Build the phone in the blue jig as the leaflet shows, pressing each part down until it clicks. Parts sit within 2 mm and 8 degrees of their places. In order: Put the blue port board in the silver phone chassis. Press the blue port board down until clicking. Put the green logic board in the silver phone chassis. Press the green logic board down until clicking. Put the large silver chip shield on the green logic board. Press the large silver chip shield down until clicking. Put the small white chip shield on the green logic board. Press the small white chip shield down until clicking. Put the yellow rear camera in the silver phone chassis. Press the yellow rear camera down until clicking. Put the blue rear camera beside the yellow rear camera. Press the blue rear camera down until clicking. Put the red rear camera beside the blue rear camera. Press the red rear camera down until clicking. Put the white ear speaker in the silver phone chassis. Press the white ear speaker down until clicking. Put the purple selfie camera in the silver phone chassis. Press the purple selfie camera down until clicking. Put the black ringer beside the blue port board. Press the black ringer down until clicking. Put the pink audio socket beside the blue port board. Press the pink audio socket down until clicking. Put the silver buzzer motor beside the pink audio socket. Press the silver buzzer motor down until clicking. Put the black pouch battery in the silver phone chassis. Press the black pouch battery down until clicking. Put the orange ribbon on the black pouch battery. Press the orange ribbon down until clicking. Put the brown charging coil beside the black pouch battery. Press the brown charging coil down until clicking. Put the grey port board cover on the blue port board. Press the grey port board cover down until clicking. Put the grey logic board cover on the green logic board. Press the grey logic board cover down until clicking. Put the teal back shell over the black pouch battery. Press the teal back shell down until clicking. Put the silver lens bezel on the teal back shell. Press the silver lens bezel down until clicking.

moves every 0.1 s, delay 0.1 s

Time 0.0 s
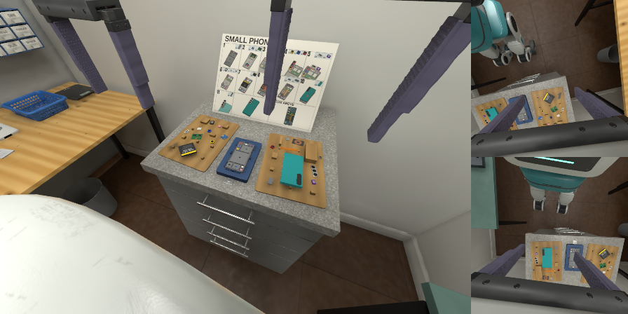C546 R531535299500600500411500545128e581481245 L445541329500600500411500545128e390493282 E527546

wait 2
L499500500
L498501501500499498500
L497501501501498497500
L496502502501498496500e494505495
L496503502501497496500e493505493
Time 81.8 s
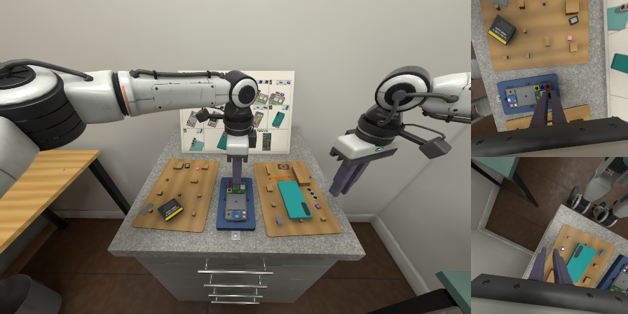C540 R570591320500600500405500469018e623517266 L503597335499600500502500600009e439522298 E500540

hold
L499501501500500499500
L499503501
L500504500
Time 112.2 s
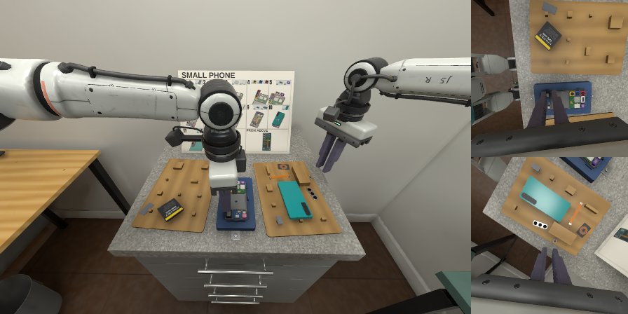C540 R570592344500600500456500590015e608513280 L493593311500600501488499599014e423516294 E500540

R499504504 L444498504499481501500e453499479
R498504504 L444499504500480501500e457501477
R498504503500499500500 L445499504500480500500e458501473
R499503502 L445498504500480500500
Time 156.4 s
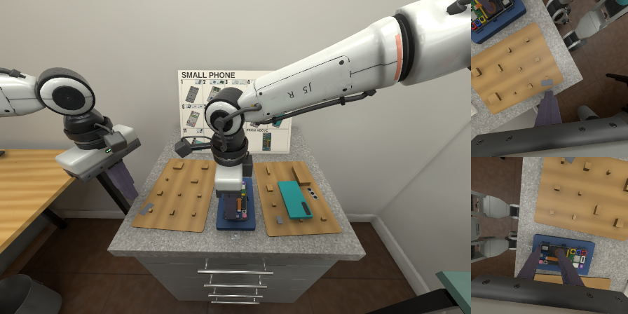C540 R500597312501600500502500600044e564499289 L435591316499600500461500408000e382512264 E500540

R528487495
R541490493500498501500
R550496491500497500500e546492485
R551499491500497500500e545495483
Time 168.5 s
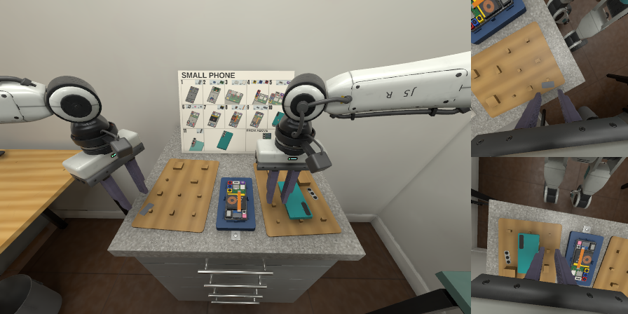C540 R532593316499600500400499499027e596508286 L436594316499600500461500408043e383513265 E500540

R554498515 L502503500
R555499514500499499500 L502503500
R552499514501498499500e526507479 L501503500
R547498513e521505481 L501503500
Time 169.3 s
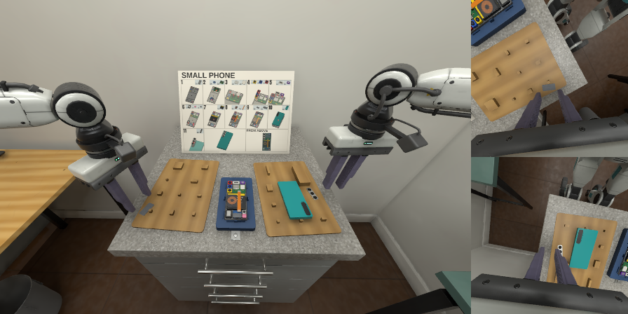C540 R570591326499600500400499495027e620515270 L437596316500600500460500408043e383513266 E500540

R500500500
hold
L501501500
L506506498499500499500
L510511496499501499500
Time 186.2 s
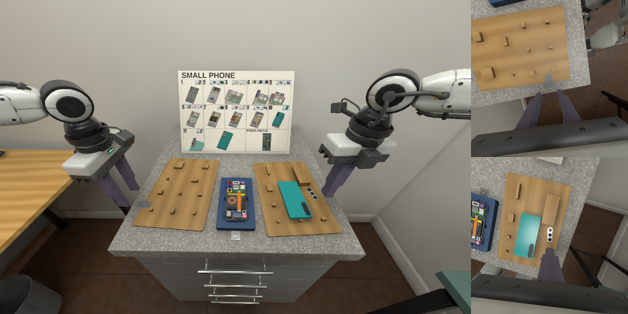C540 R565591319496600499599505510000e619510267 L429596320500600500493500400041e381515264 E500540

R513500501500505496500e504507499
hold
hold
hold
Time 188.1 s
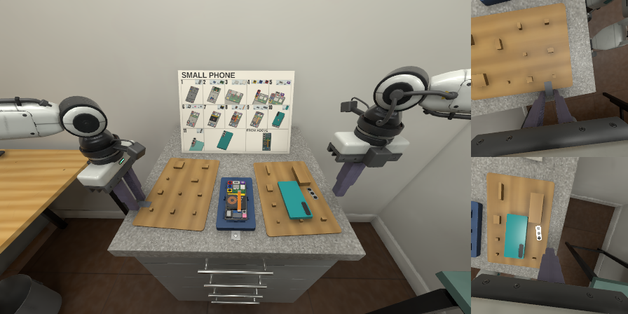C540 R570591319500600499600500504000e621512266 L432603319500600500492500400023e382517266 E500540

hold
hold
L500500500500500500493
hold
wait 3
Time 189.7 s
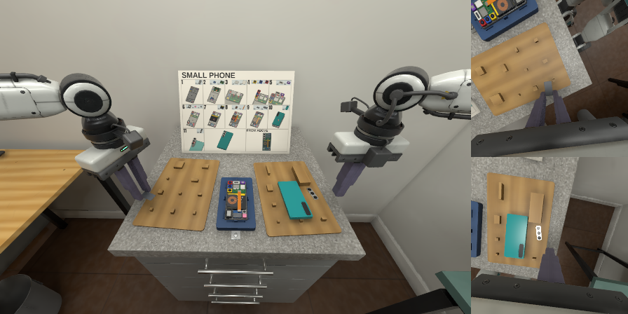C540 R570591319500600499600500504000e621512266 L441593320500600500458500409018e385514269 E500540

L539500506500544500500
L538500506500544500500e526498522
L537500506500545500500e526499520
L536500506500545499500e525502518
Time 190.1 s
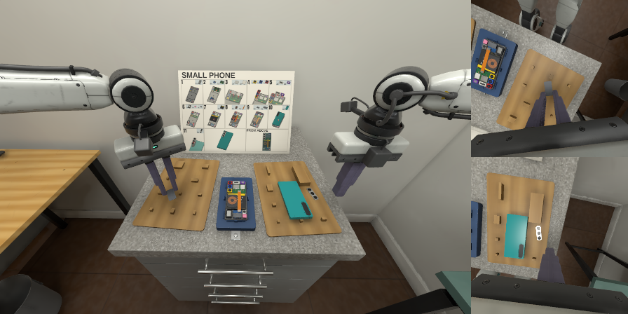C540 R570591319500600499600500504000e621512266 L458593323500600500410500456018e396513279 E500540

L535500506500544499500e525504517
L535500505500544500500e526505517
L535500505500544500500e527506516
L535500506500544499500e528505514
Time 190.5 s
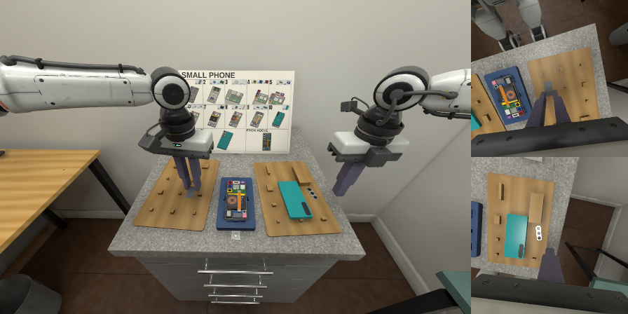C540 R570591319500600499600500504000e621512266 L474593325500600499403500524018e408515288 E500540

L536500506501545499500e529506513
L537500506501545500500e531507512
L539500506501544500500e534507511
L541500507500544500500e537507509
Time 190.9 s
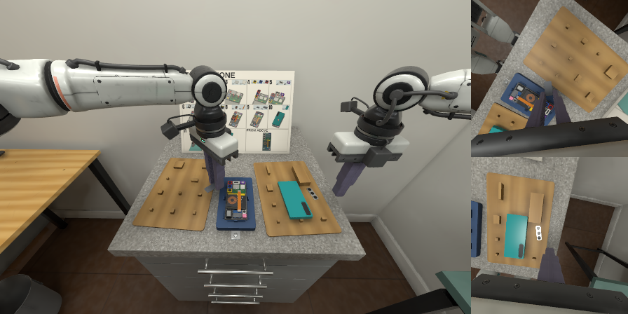C540 R570591319500600499600500504000e621512266 L491593328500600500440500580018e422518294 E500540

L540502506500542500500e537507507
L537505506500536499500
L526508504501525499500
L511509502501512500500
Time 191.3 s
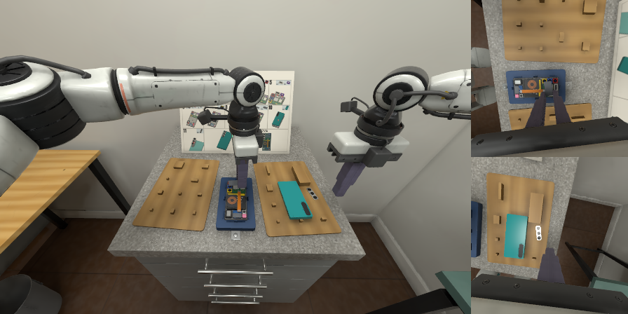C540 R570591319500600499600500504000e621512266 L507594331500600499494501600018e439522298 E500540

L502507501501504500500
hold
hold
hold
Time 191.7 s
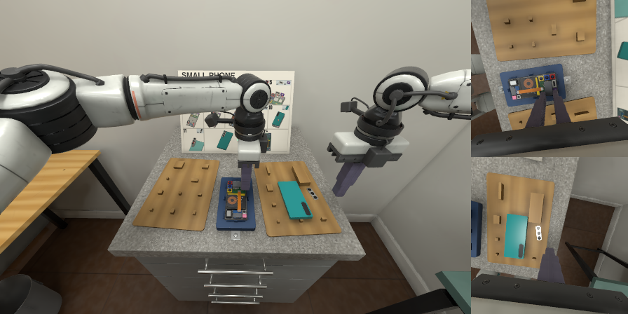C540 R570591319500600499600500504000e621512266 L509597331500600500501500600018e442524298 E500540

hold
L500502500
L501503500
L500504500
L500504500
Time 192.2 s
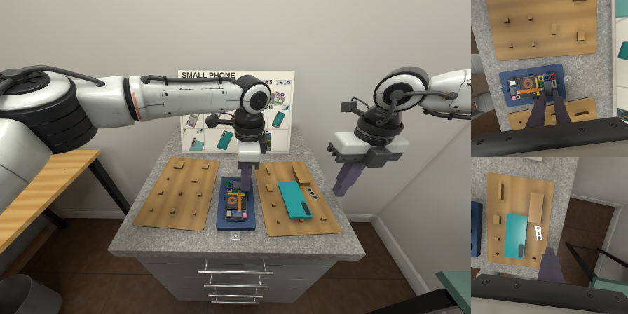C540 R570591319500600499600500504000e621512266 L509597331500600500501500600018e442524298 E500540

L500503500499500499500
L500503499
L500502500500500500500
hold
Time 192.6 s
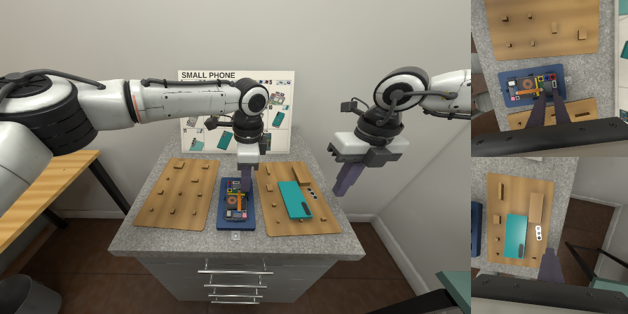C540 R570591319500600499600500504000e621512266 L509599331501600500501500600018e441525298 E500540

hold
R500500500 L500501500500500500505
hold
hold
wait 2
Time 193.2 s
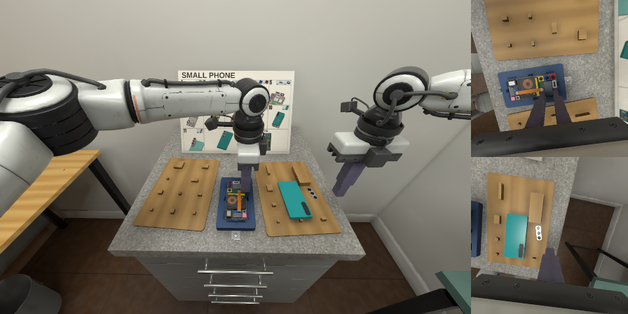C540 R570591319500600499600500504000e621512266 L509599331500600500501500600023e442525298 E500540

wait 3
L500498500
L499496501
L492497508
L486500514
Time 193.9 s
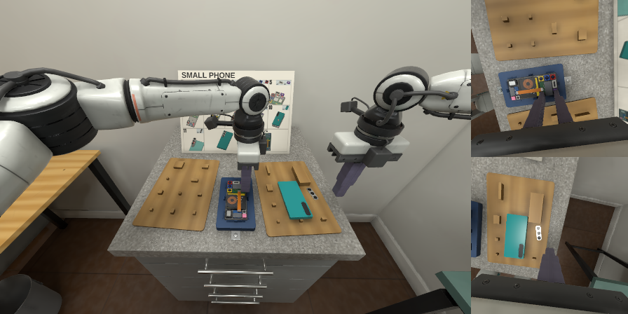C540 R570591319500600499600500504000e621512266 L509598331500600500501500600023e441525298 E500540

L489502511
L496503505
L500506501
L500510500
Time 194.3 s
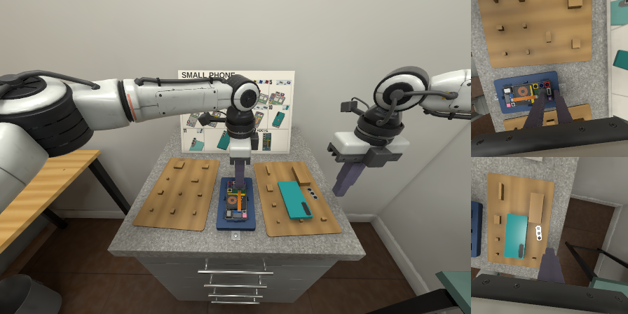C540 R570591319500600499600500504000e621512266 L505598335501600500501500600024e439526298 E500540

L500514500
L500516500
hold
hold
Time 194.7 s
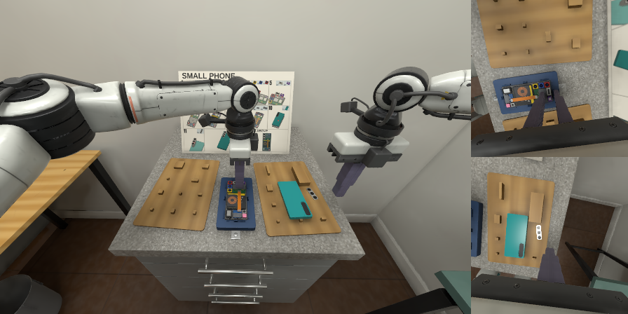C540 R570591319500600499600500504000e621512267 L505599336501600500501500600024e440527299 E500540

L500509500e501499500
L500503500
L500499500
L500496500
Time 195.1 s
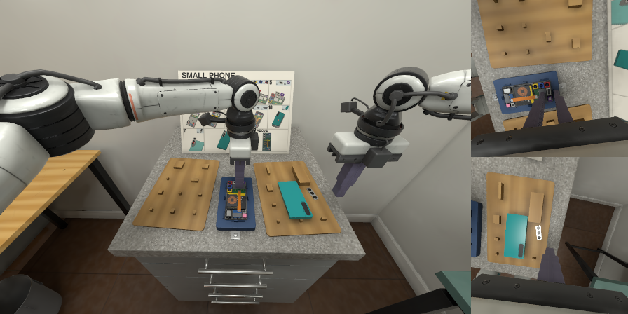C540 R570591319500600499600500504000e621512266 L505598335500600499501501600023e440525298 E500540

hold
hold
hold
R494499500499500500540 L483493501500491501500
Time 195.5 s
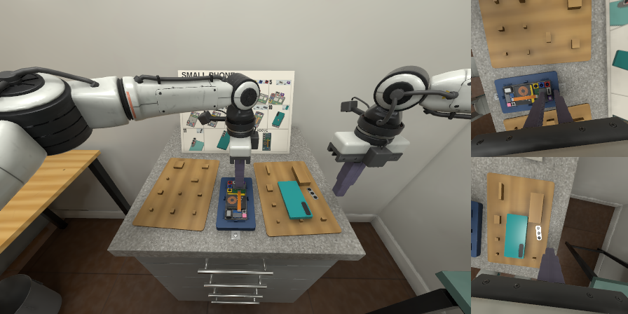C540 R570591319500600499600500504000e621512266 L505597335500600500501500600023e440525298 E500540

R486498500499500500540 L464486501500481501500
R479498501499500500540 L449488501500471500500e455488491
R475499501499500500540 L441493501500462500500e450490487
R473499501499500500540 L438497501499457500500e450494484
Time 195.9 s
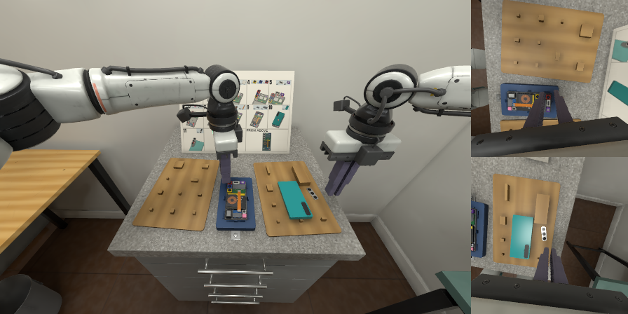C540 R565590319500600497600500504017e618511269 L491593336500600500474500597023e427521296 E500540

R471500501498499500526 L437498501499455500500e453495481
R472501501498499500500 L437498501500454500500e456496479
R474502501498500501500 L438498501499455501500e460498477
R479503501 L440497501499459501500e466500478
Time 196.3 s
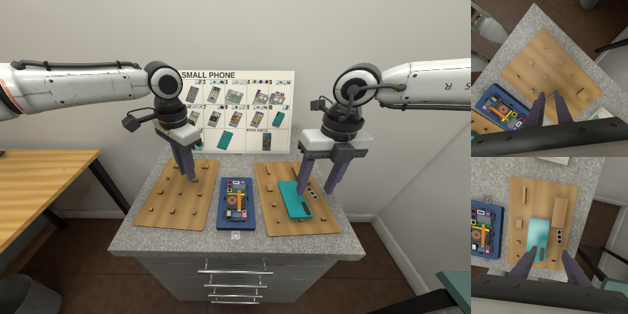C540 R552590320501600494600500505065e609509277 L463592336501600500419500558023e405519287 E500540

R485505501499500500500 L444498500499464501500e470501478
R489505500 L456498500500474501500e478500482
R492505500 L471498501500484501500
L486498501500493501500
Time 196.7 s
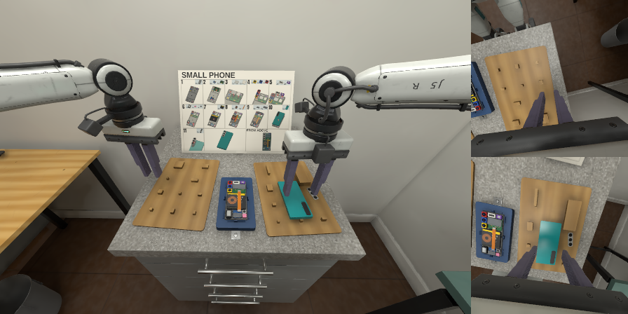C540 R545592320500600493600500505065e604508281 L439591336500600500400500508023e392519278 E500540

hold
R500500500 L500500500500500500500
hold
R500501501
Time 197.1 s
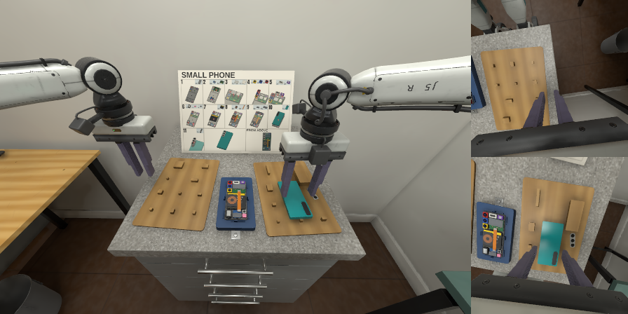C540 R544593320500600493600500505065e603509282 L435590336500600500400500501023e390519276 E500540

R500507505
R500514509500499500500
R500515507
R500513501
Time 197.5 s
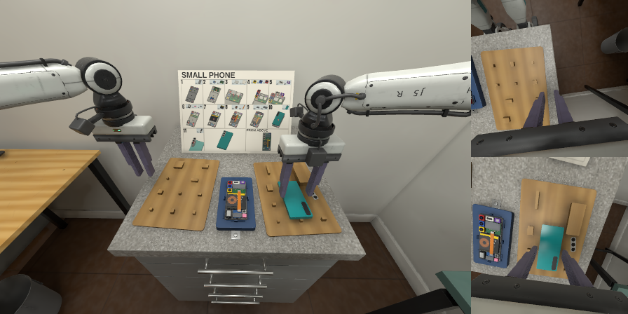C540 R544597322500600493600500506065e602510283 L435590336500600500400500501023e390519276 E500540

R500510499
R500507499
R500504500
hold
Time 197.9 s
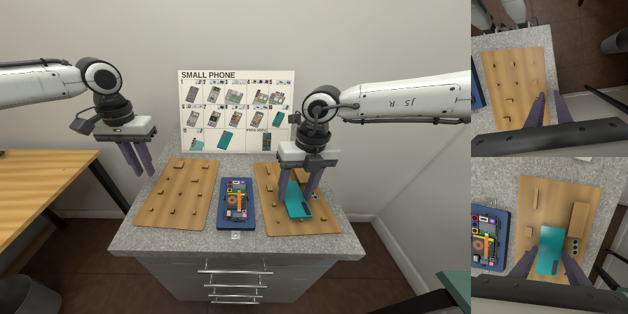C540 R544601322500600493600500506065e602512284 L435590336500600500400500501023e390519276 E500540

hold
hold
R500500500500500500492
hold
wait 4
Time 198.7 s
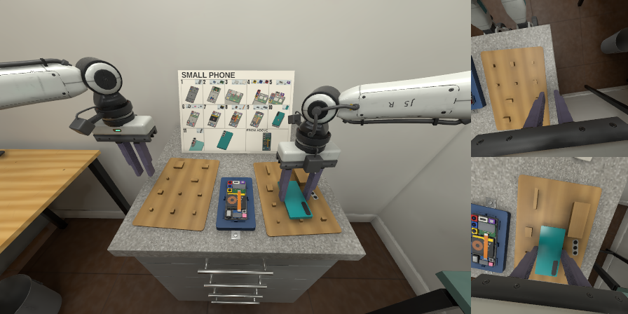C540 R544601322500600493600500506060e602513284 L435590336500600500400500501023e390519276 E500540

R499493500500497501500
R498481501500491501496
R492477501501480501500
R483482500501465502500e492495503
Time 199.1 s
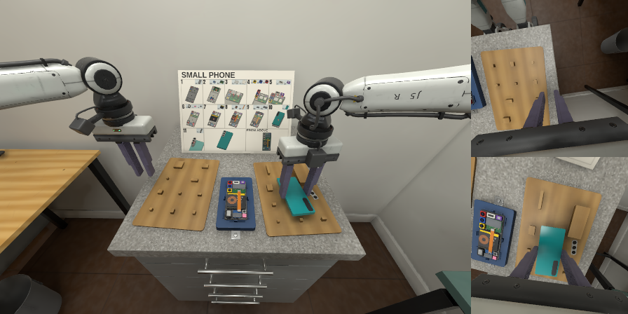C540 R543595323499600493599502516060e602512284 L435590336500600500400500501023e390519277 E500540

R478489500501456503500e488499507
R477495500501453503500e487503509
R477499499501453503500e487506510
R477501499501453503500e486507510
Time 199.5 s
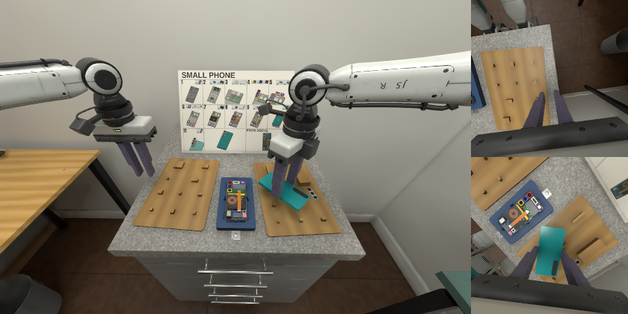C540 R533591322500600495567504574060e597511286 L435591336500600500400500501023e390519277 E500540

R479500500501453502500
R480500500501453502500
R479500499501453502500
R479500499501453502500
